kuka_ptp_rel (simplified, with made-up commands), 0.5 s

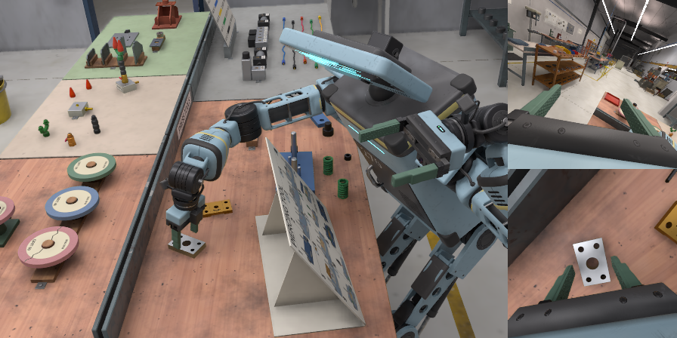R joints 113 12 -84 58 -108 92 100, 657 -122 42, 10 -14 -99, -82 -58 0, 67. L joints 73 80 23 129 77 -76 -137, 412 410 512, 99 -11 -7, -10 -98 16, 110. Torso joints 373. Base. Camera 890 1072 1013, -30 -79 -54, -92 39 -7

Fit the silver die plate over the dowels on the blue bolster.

R: PTP_REL {A1 -2.06, A2 -0.39, A3 -0.83, A4 -1.05, A5 -1.06, A6 -2.33, A7 -0.13}
R: GRIP(66.2)
L: PTP_REL {A1 0.00, A2 -0.04, A3 0.05, A4 0.01, A5 0.00, A6 -0.05, A7 -0.02}
